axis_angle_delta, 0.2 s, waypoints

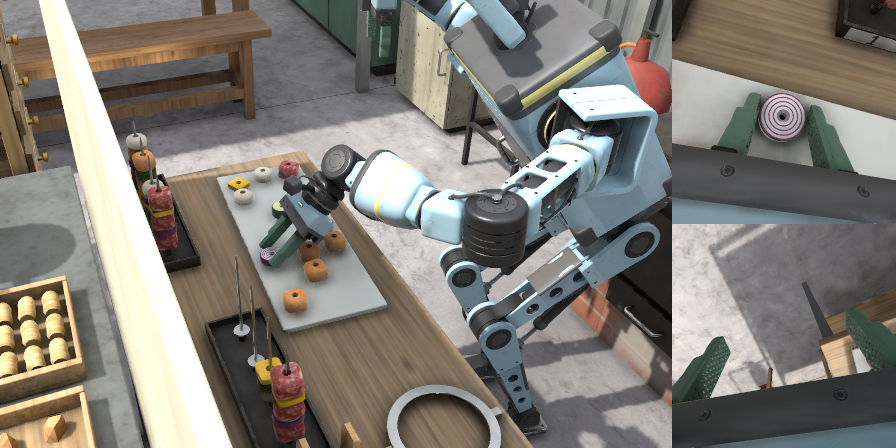R 363 -231 236, 0 0 -100, 0 100 0, 110. L 670 239 33, 69 15 -71, 22 -98 1, 44. Base. Camera 771 1260 848, -17 -79 -59, -98 20 2

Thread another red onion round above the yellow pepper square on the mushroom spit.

right position: 0.0 0.0 0.0
left position: 0.0 0.3 2.7; rotation: 0.63 -0.60 -0.49 0.5; gripper: 4.3
base: 0.0 0.0 0.0
